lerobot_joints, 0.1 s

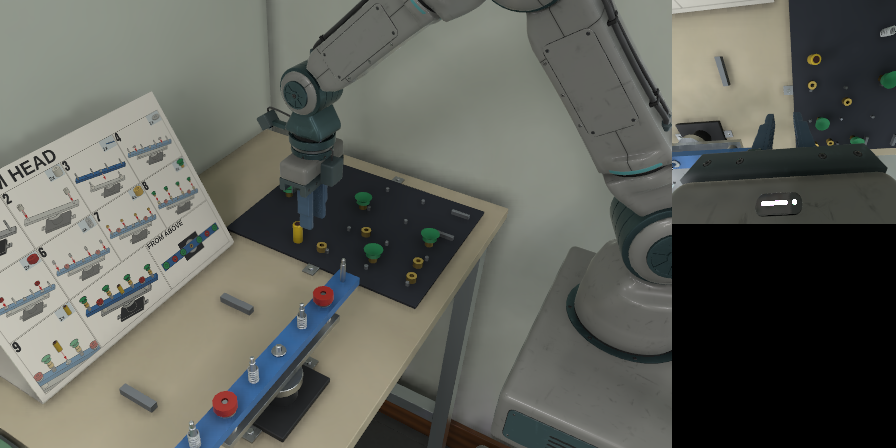R joints -21 30 -18 107 14 45 -5, 543 59 125, -1 1 -100, 0 -100 -1, 26. Torso joints 567. Base. Camera 97 761 738, 40 -69 -60, -86 -51 2
{"j1.pos": -21.0, "j2.pos": 30.3, "j3.pos": -18.4, "j4.pos": 106.9, "j5.pos": 13.8, "j6.pos": 45.4, "j7.pos": -4.6, "grip.pos": 24, "t1.pos": 566.5, "forward.pos": 0.0, "left.pos": 0.0, "turn_left.pos": 0.0}

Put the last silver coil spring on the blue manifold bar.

{"j1.pos": -14.4, "j2.pos": 34.3, "j3.pos": -17.8, "j4.pos": 102.5, "j5.pos": 14.5, "j6.pos": 45.8, "j7.pos": -10.6, "grip.pos": 24, "t1.pos": 566.5, "forward.pos": 0.0, "left.pos": 0.1, "turn_left.pos": 0.0}
